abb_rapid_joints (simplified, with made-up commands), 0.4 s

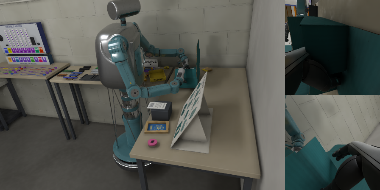R joints 14 8 -22 84 114 -45 -109, 466 32 121, 44 77 -45, 9 47 88, 96, tips 15 -11 123, 21 105 125, 4 105 126. L joints 21 33 -12 75 89 -62 -130, 524 275 16, 66 -16 -73, 19 98 -5, 1, tips 14 -35 124, 20 -47 125, 4 -53 124. Torso joints 345. Base. Camera 462 -1526 811, -19 86 -47, 98 16 -12
T_ROB_R: MoveAbsJ [13.9,7.6,-22.4,84.4,114.3,-45.3,-108.6], v10, fine, tool0;
T_ROB_R: g_MoveTo 96.0;
T_ROB_R: Set_thumb [15.5,-11.4,122.9];
T_ROB_R: Set_index [21.4,104.7,124.6];
T_ROB_R: Set_middle [4.4,104.8,125.7];
T_ROB_L: MoveAbsJ [21.1,33.2,-12.4,74.7,88.7,-61.6,-129.6], v10, fine, tool0;
T_ROB_L: g_MoveTo 0.9;
T_ROB_L: Set_thumb [14.0,-34.6,124.5];
T_ROB_L: Set_index [20.5,-47.4,124.6];
T_ROB_L: Set_middle [4.2,-53.4,123.9];
Set_torso [345.0];
Set_base [0.0,0.0,0.0];

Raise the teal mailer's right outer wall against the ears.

T_ROB_R: MoveAbsJ [11.6,4.9,-18.8,81.8,117.1,-50.2,-119.8], v40, fine, tool0;
T_ROB_R: g_MoveTo 69.1;
T_ROB_R: Set_thumb [15.1,6.3,124.7];
T_ROB_R: Set_index [21.3,87.7,125.8];
T_ROB_R: Set_middle [4.4,88.6,125.5];
T_ROB_L: MoveAbsJ [20.2,31.6,-11.6,72.0,90.1,-60.5,-135.2], v30, fine, tool0;
T_ROB_L: g_MoveTo 0.0;
T_ROB_L: Set_thumb [16.2,-46.3,121.2];
T_ROB_L: Set_index [20.3,-44.0,123.1];
T_ROB_L: Set_middle [4.3,-53.5,123.9];
Set_torso [344.2];
